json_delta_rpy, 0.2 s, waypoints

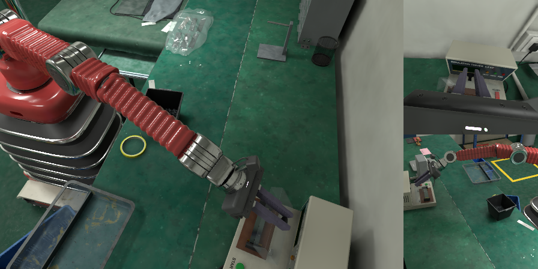R 974 -346 141, 80 -12 -58, -15 -99 0, 22. Camera 839 -632 827, -15 57 -81, 97 24 0

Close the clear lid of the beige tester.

{"arm": {"position": {"x": -2.3, "y": -0.7, "z": 0.5}, "rotation": {"roll": -0.1, "pitch": 0.5, "yaw": 0.0}, "grip": 0.15}}
